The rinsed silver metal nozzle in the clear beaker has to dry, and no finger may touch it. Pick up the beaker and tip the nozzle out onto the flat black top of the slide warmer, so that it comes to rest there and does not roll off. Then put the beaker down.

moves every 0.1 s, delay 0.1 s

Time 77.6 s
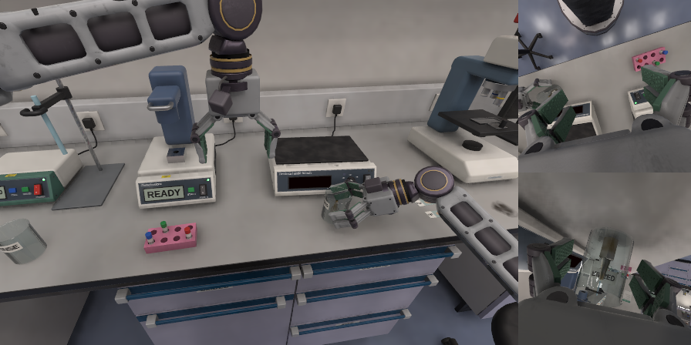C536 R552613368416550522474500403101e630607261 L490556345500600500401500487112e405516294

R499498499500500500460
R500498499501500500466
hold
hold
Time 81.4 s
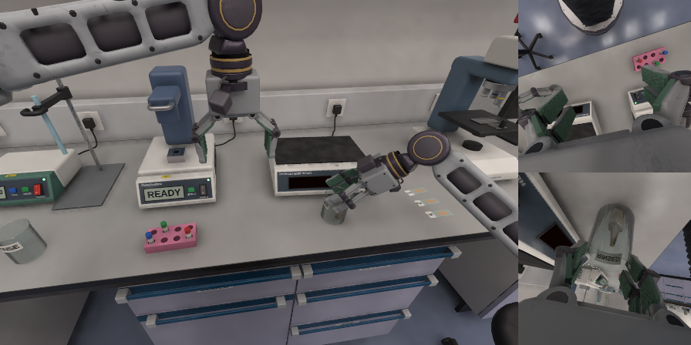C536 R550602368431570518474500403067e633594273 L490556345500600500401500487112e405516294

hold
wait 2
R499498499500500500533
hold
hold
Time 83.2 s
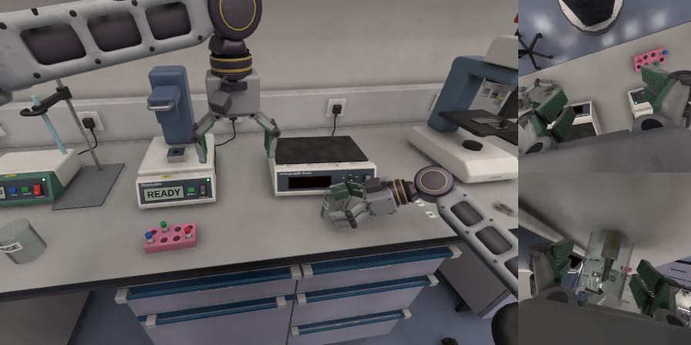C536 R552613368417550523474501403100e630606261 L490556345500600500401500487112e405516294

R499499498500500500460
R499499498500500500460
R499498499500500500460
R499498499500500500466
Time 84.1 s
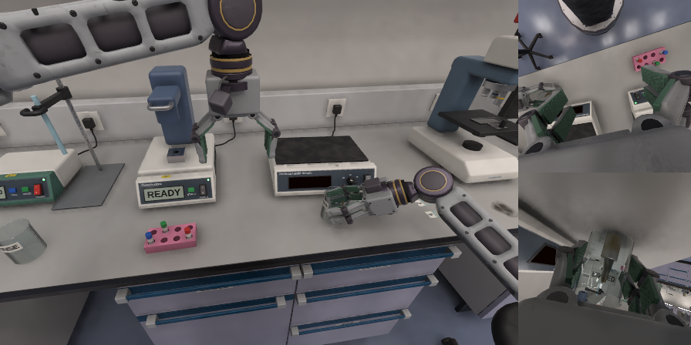C536 R551613368416550523474501403066e630606261 L490556345500600500401500487112e405516294

R500474499
R500462501
R501456502
R502459504
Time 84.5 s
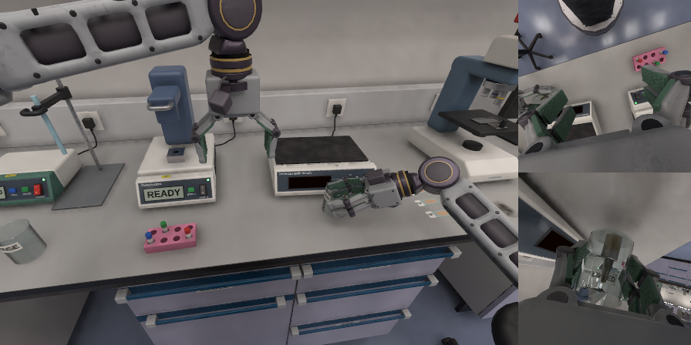C536 R552605368417550523474501403066e631603264 L490556345500600500401500487112e405516294

R502468506
R501481504
hold
hold
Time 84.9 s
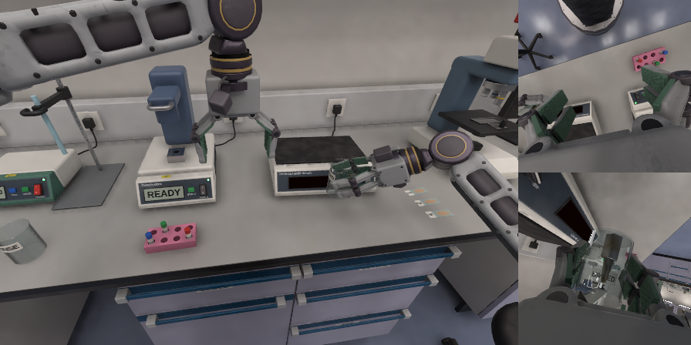C536 R553592371417550523474501403066e632599269 L490556345500600500401500487112e405516294

hold
hold
R501494504501501495500
R504490510503502490500
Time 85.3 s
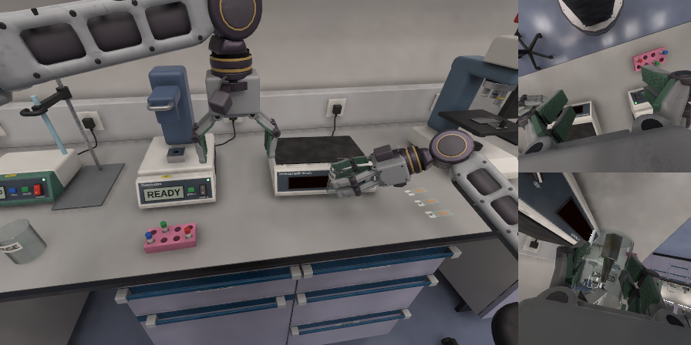C536 R553592371417551523474501403066e632599269 L490556345500600500401500487112e405516294

R506486514504503485500
R507486517504503483500
R508486519504503482500
R509488520504503482500
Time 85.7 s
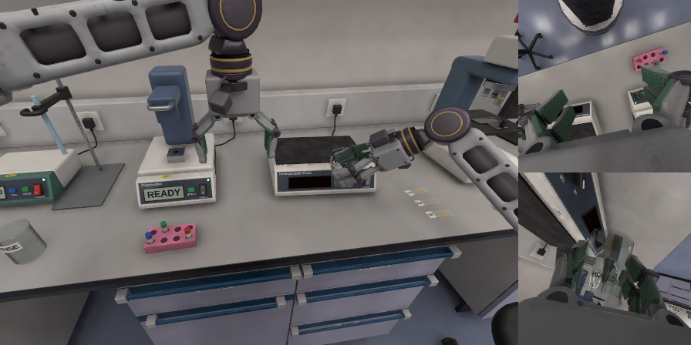C536 R555588377428564528472510404066e633592276 L490556345500600500401500487112e405516294

R510489521504504482500
R509490522504504483500
R509491523504503482500
R509493524503503482500
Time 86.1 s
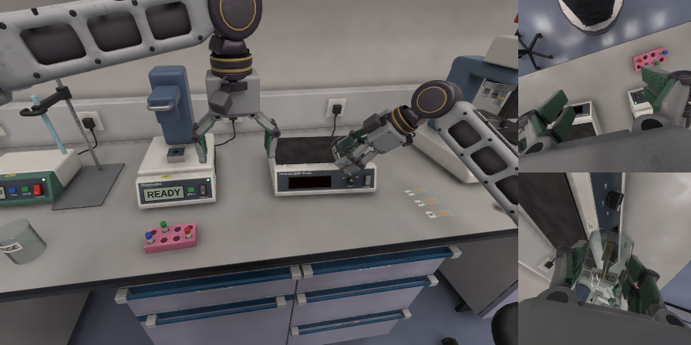C536 R559584386448579534472522407066e630585287 L490556345500600500401500487112e405516293

R510494525503503482500
R510496525503503482500
R510497525503503481500
R510498525503503481500
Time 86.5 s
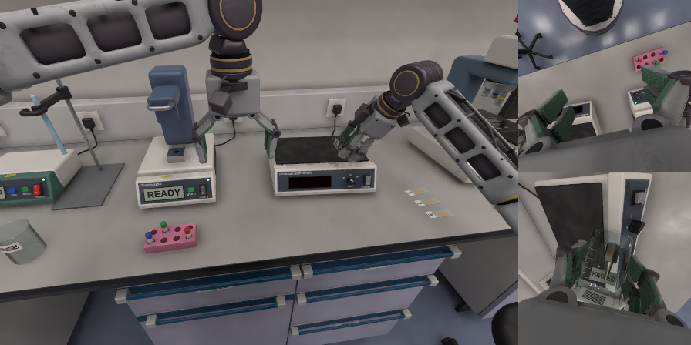C536 R564582399475588539477534409065e623579297 L490556345500600500401500487112e405516293

R510498526503503482500
R510500526503503482500
R510501526503503482500
R510503526502503481500
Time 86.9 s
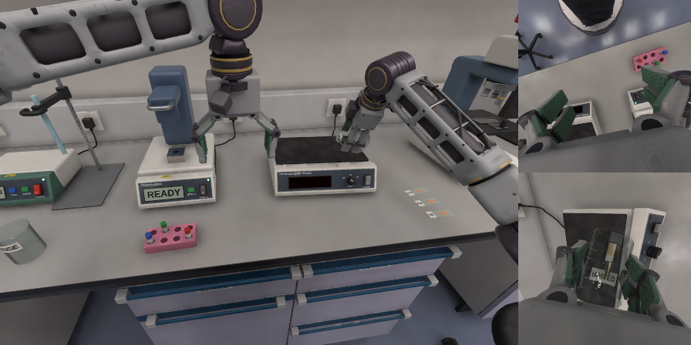C536 R569582411501590543483543411065e615574306 L490556345500600500401500487112e405516293

R510504526502503481500
R509504525502503482500
R508504523502503484500
R507505520501502486500
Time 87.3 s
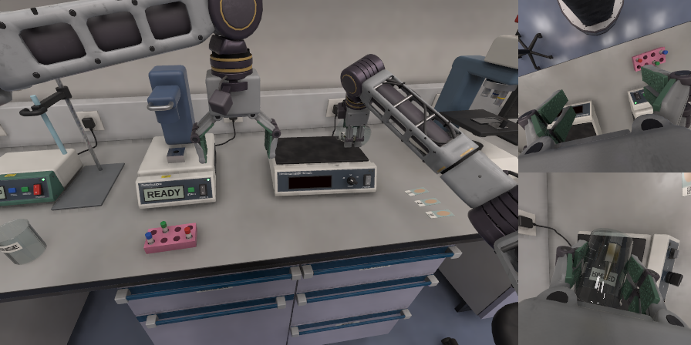C536 R574584422527586544491548413065e607570313 L490556345500600500401500487112e405516293

R505504514501501488500
R503503509501501491500
R501501504
hold
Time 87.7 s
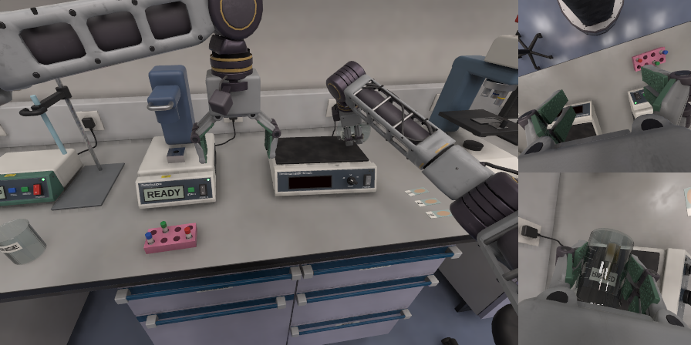C536 R577586428540580544497550413065e600567316 L490556345500600500401500487112e405516293

R499499499
hold
R498499499500500498500
R494501498500500492500
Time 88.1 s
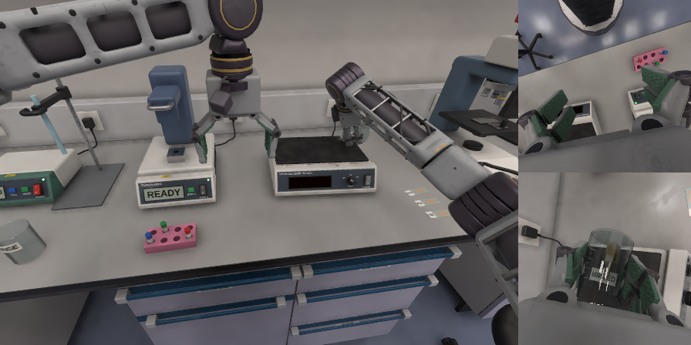C536 R577587429540580544497550413065e600567317 L490556345500600500401500487112e405516293

R490504498500500487500
R490504498500500485500
R494502498500500487500
R496500498500500490500
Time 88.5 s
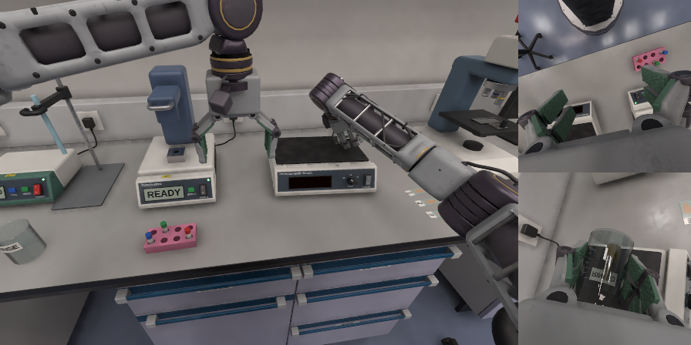C536 R574589428554572544506549413065e596568318 L490556345500600500401500487112e405516293

R497499498501500492500
R497498498501500493500
R496497498500500493500
R496496499500500492500
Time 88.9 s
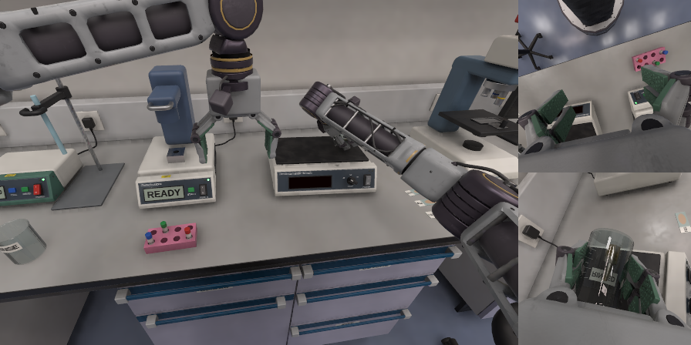C536 R573589428562565545512549414065e594568319 L490556345500600500401500487112e405516293

R496496499500500493500
R496496498500500493500
R497496498500500493500
hold
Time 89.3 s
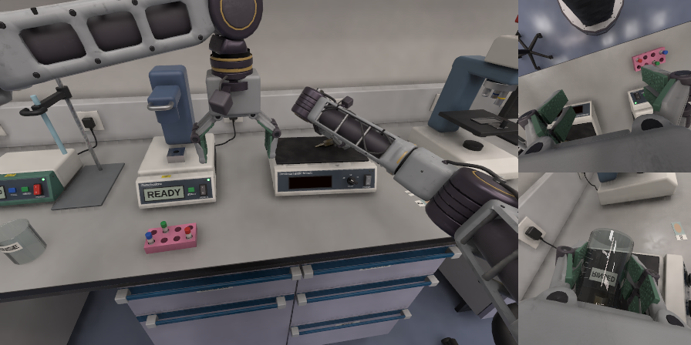C536 R571589428568558545517547414065e591567320 L490556345500600500401500487112e405516293

hold
hold
hold
hold
R500493497501499504500
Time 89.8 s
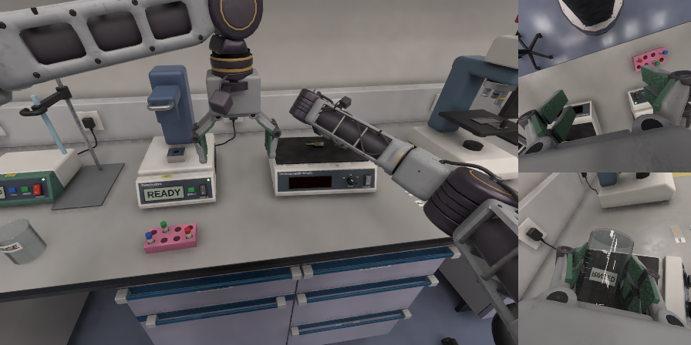C536 R571588428570556545518547414065e590567320 L490556345500600500401500487112e405516293

R502488496501498509500e510493498
R503485492500498514500e514495496
R501485488499498517500e515497495
R498487485499498518500e516501493
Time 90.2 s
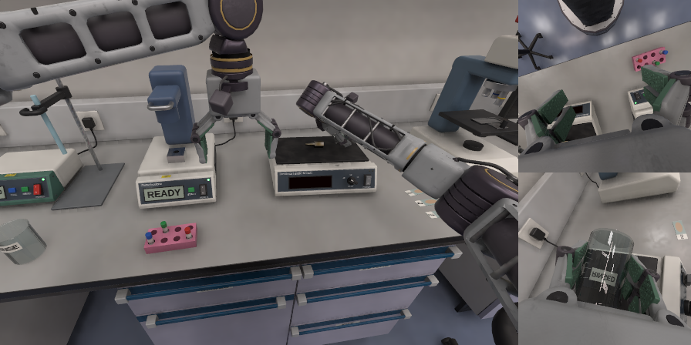C536 R572585427562564547514549414065e595566319 L490556345500600500401500487112e405516293

R496488482499498518500
R494491478498498518500
R492492475498498519500
R491495473498498519500
